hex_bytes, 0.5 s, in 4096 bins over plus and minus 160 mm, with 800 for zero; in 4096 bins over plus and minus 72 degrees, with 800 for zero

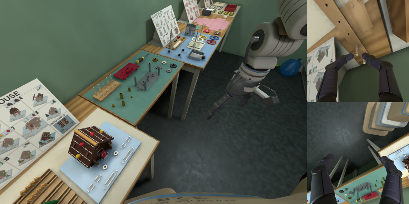R 248 361 278, 0 100 0, -93 0 -37, 123, tips 0 -70 146, 0 70 147. L -737 590 51, -11 97 22, -87 1 -49, 20, tips 0 19 146, 0 -18 146. Base. Camera 672, 0 76 65, 100 0 0

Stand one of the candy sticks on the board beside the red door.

8008008008008008000698008008008008008007E67E7809800800800D65800800800800800800800800800
